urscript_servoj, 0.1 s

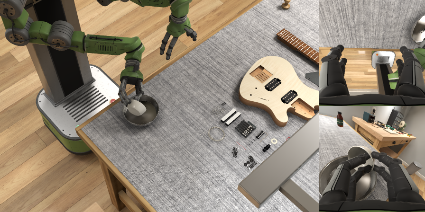R joints -43 -4 75 17 70 105 -52, 600 -52 95, 70 -68 -22, -60 -73 33, 0, tips 18 -8 146, 18 6 146, -18 6 146, -18 -9 145. L joints 5 23 92 3 105 165 -170, 570 238 192, 0 0 -100, 0 -100 0, 126, tips 18 74 147, 18 -74 147, -18 -74 147, -18 74 147. Torso joints 617. Camera 1434 -592 1523, -43 36 -83, 66 75 -2
servoj([-0.7453, -0.0653, 1.3123, 0.2988, 1.2158, 1.8245, -0.9025]) # right
rq_move(255) # right
set_thumb([0.018, -0.008, 0.146]) # right
set_index([0.018, 0.006, 0.146]) # right
set_middle([-0.018, 0.006, 0.146]) # right
set_ring([-0.018, -0.009, 0.145]) # right
servoj([0.0818, 0.3991, 1.6090, 0.0607, 1.8328, 2.8745, -2.9617]) # left
rq_move(0) # left
set_thumb([0.018, 0.074, 0.147]) # left
set_index([0.018, -0.074, 0.147]) # left
set_middle([-0.018, -0.074, 0.147]) # left
set_ring([-0.018, 0.074, 0.147]) # left
set_torso([0.617])

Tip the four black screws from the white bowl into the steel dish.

servoj([-0.7637, -0.0886, 1.2803, 0.2854, 1.1071, 1.7809, -0.9048]) # right
set_thumb([0.019, 0.010, 0.136]) # right
set_index([0.016, -0.020, 0.131]) # right
set_middle([-0.020, -0.019, 0.132]) # right
set_ring([-0.020, 0.017, 0.130]) # right
